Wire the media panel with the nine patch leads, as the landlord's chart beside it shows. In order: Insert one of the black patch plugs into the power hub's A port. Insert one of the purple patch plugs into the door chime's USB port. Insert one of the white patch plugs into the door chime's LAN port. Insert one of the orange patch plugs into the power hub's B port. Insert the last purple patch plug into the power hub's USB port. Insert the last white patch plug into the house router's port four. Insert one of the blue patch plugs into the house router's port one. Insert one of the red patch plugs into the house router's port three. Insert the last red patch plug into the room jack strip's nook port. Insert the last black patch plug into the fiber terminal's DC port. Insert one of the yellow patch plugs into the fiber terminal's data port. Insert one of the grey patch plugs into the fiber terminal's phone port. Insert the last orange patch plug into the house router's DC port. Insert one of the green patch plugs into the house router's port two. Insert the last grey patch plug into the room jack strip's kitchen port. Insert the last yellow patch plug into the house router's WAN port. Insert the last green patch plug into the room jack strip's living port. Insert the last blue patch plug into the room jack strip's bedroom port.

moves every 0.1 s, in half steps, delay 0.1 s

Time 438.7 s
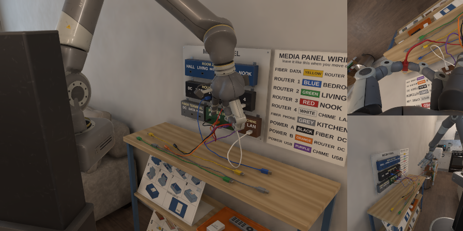C519 R545577451521598505483499599010t500483657i530626656m500516660r470626656e450454459

R461428571496466501500
R464430574498466501500
R472434577500466500500
R491448587501468497500
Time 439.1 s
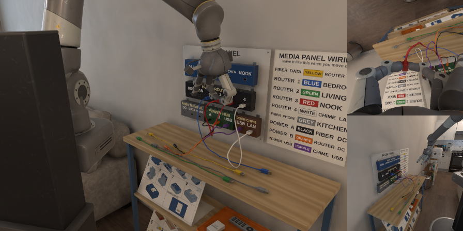C519 R537561466520598508458501591010t500483657i530626656m500516660r470626656e437448445

R511466596500472496500
R532488599502476495500
R546504596506482493500
R552512589506484493500
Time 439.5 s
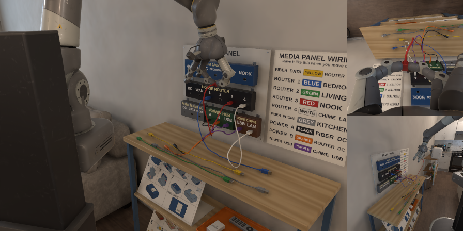C519 R538553486520597513439502579010t500483657i530626656m500516660r470626656e437449450

R555512588506486493500
R556514590508486493500
R556514590507486491500
R557514587507488491500
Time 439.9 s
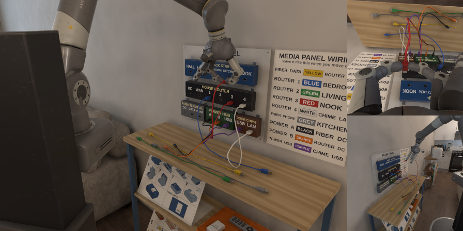C519 R550556506522595520430502572010t500483657i530626656m500516660r470626656e445456467

R557516585508490493500
R556518573505492496500e549540537
R551518555503496497500
R533512530
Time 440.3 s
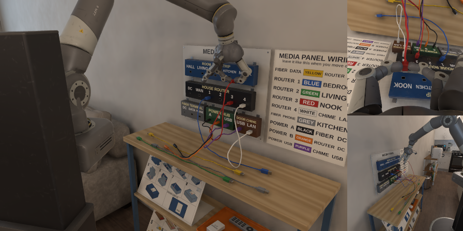C519 R562560525524594525425502566010t500483657i530626656m500516660r470626656e456465478

R512504515
R504498505
hold
hold
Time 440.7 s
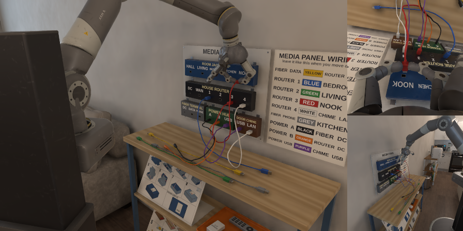C519 R566562529525593525424502566010t500483657i530626656m500516660r470626656e459469481

hold
hold
hold
R510494509
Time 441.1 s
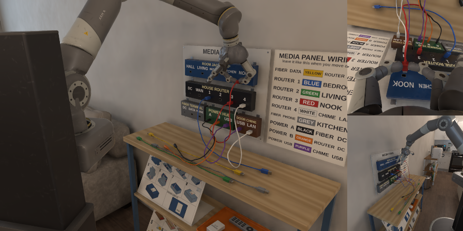C519 R566562529525593526425502566010t500483657i530626656m500516660r470626656e459469481

R520488518499500503500
R520494518
R513504512
R505506509
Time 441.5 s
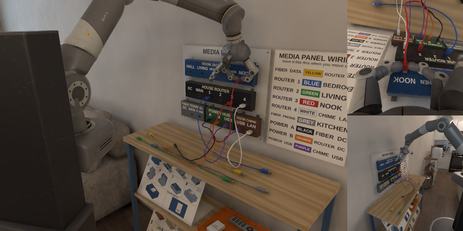C519 R570560532524594525425502566010t500483657i530626656m500516660r470626656e462471483

R505504509
R510502509
R512500508
hold
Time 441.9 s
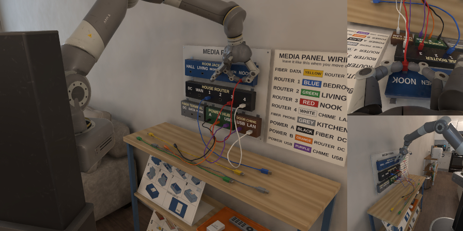C519 R571561534524594525425502566010t500483657i530626656m500516660r470626656e464473484

hold
hold
hold
R504500505
R505500507
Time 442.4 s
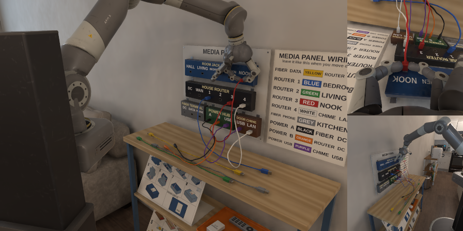C519 R572561534524594525424502565010t500483656i530626656m500516660r470626656e465474484

R507500506
R507500506
hold
hold
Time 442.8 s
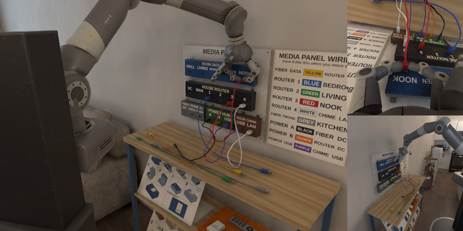C519 R572561535524594525424502565010t500483656i530626656m500516660r470626656e465474485

R504502505t500507497m500487493
R501502502t500502499m500495498
Rt500499500m500501500
R501500502t500498500m500502500
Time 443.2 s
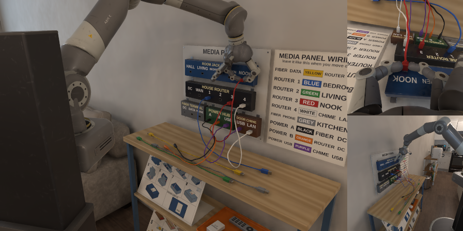C519 R572561535524594525424502566011t500482657i530626656m500516660r470626656e465474485

R496502500508500499500t500497500m500503500
R487504494515500499500t500497500
R484504491515500499500t500497500
R485506495512500498500
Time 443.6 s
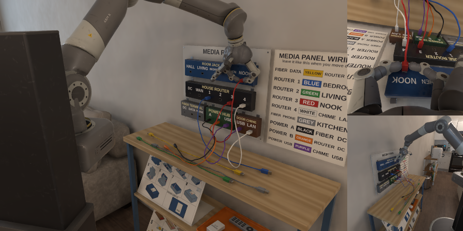C519 R571562534525592530425499566017t500479657i530626656m500520660r470626656e464472482

R493506498508500499500t500499500
R497502499
R500498500
hold
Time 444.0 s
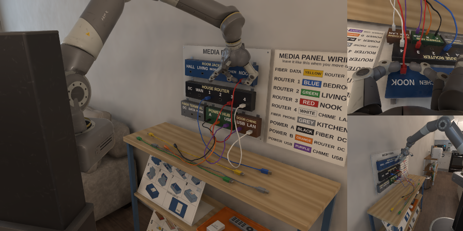C519 R569562534526590536425495566019t500478657i530626656m500520660r470626656e462469480

Rt500500501i500499501m500495499r500499501
hold
Rm500495500
Rm500495500
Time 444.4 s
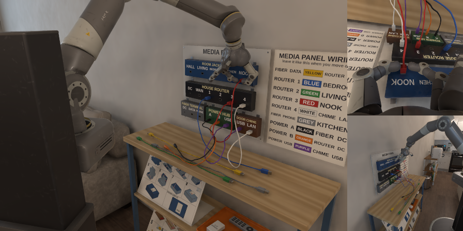C519 R569562534525590536425495565016t500477657i530625656m500516660r470625656e462469480

Rm500495500
Rm500495500
Rt500501500m500499500
Rt500506497i500496503m500493495r500496503
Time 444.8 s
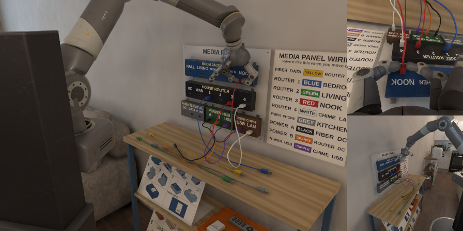C519 R569562534525590536425495565012t500477658i530625657m500512660r470625656e462469480

Rt500511494i500493506m500485490r500493506
Rt500515492i500493506m500480486r500493506
Rt500514493i500492506m500480487r500492506
Rt500512495i500492506m500483491r500492506
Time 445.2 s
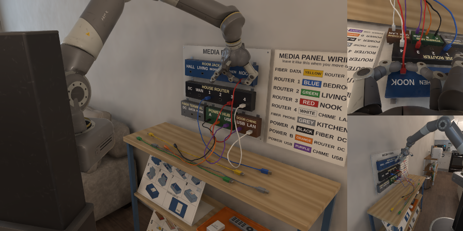C519 R569562534525590536425495566009t500479657i530618663m500511659r470618662e462469480

Rt500508497i500492506m500488494r500492505
Rt500507497i500492505m500489494r500492505
Ri500492505r500492505
Ri500509493r500507496
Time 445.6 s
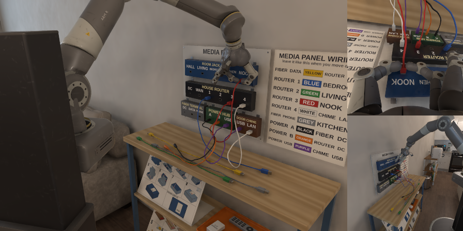C519 R569562534526590536425495566009t500479658i530608670m500511660r470608669e462469480

Ri500514490r500514490
Ri500514490r500514490
Ri500511491r500512490
hold
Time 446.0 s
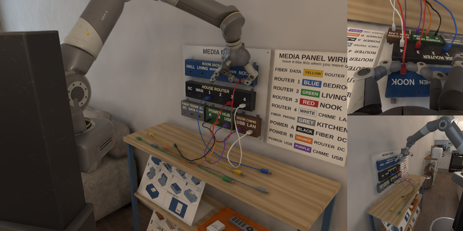C519 R569562534526590536425495566009t500479658i530621660m500511660r470621660e462469480

hold
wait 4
R502500506
R504498511
R509498513
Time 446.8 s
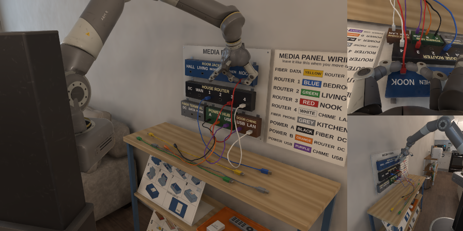C519 R569562534525590536425495566009t500479658i530626656m500511660r470626655e463469480

R512498515
R512500515
R511500517
hold
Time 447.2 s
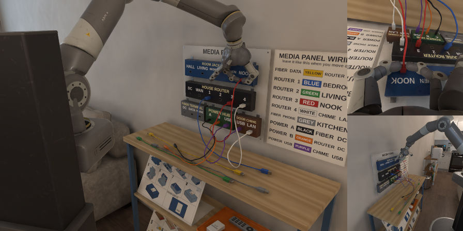C519 R570562535525590536425495566009t500479658i530626656m500512660r470626655e464470480

hold
hold
R508500510
R505500509t500503499m500494497
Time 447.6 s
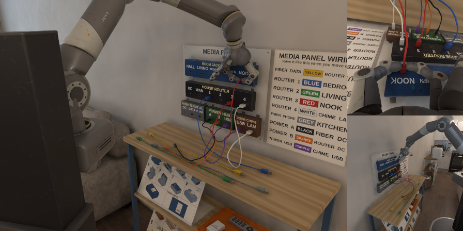C519 R570562535526590536425495566009t500479657i530626656m500512660r470626655e464470481

R501500504t500499500m500499500
R499500503t500498500m500501500
R501502502t500497500m500503500
Rt500496500m500504500
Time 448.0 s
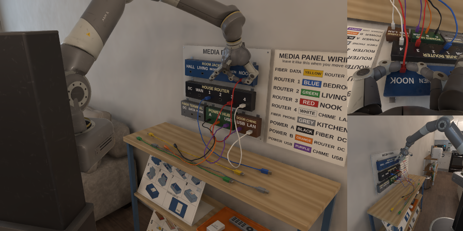C519 R570562535526590536425495565012t500478658i530626656m500513660r470626655e463470480

Rm500504500
R499500498
Rt500501500m500504500r500499501
Rt500503500i500499501
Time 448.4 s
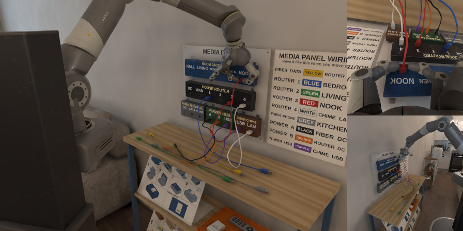C519 R570562535525590536425495565019t500475657i530626656m500517660r470626655e463470481

hold
R497494499m500499500r500499501
R486462486t500503500i500498502m500496499r500498502
R471434475t500505498i500494505m500492496r500493506
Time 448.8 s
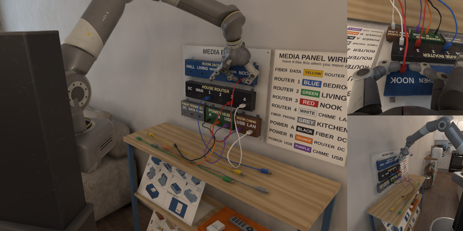C519 R570561535525590536425495565018t500477658i530625657m500519660r470625657e463470480

R454452475498490501500t500507497i500493506m500489495r500493506
R443492486495478504500t500500501i500502498m500503502r500502498
R439530504491470505500
R436548516491468505500m500507503
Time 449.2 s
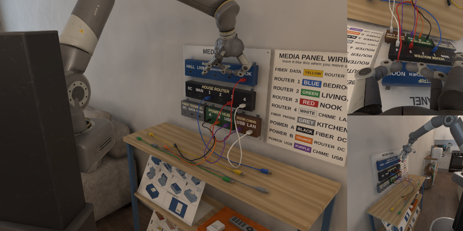C519 R559554531521591537418496557009t500481657i530622659m500514658r470622660e456463474

R431554520491466505500e498498501
R429554521491466505500e497498503
R428554519491468504500e493502509
R427554522491468504500e492504512
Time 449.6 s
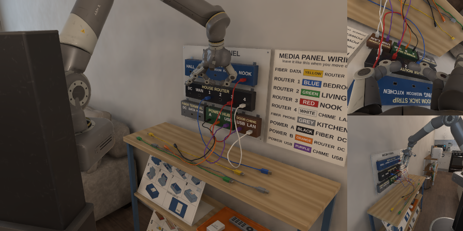C519 R543566535509594534406496535016t500479658i530625657m500518660r470625657e455462474

R425554523491466504500
R428554519490466502500
R428554519490468502500
R427554522490468502500
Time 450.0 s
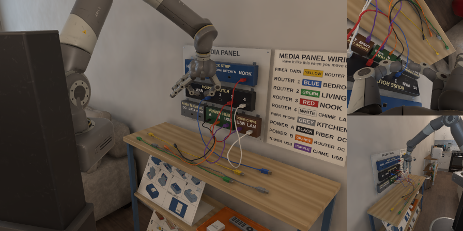C519 R527578539499596528401497510016t500479658i530625657m500518660r470625657e452463477

R427554522491468499500
R427556522491468499500
R433562520491468499500
R438572517493472498500
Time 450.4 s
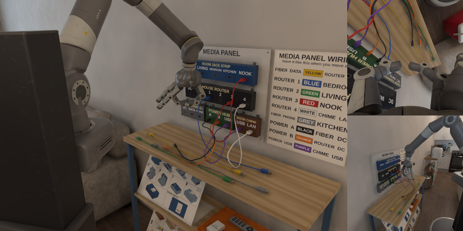C519 R511591544494598520401497485016t500479658i530625657m500518660r470625657e449465483

R452582514496480500500
R465590509496486500500
R482596505e525542537
R493598503
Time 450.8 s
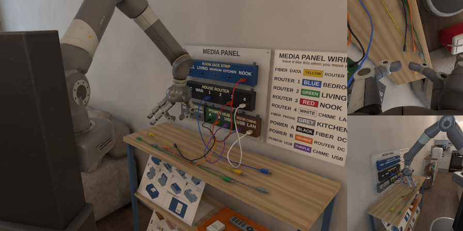C519 R501610546492599515404497471016t500479658i530625657m500518660r470625657e449472491

R497598499
R497592499
R500566500502500499500
R502538499
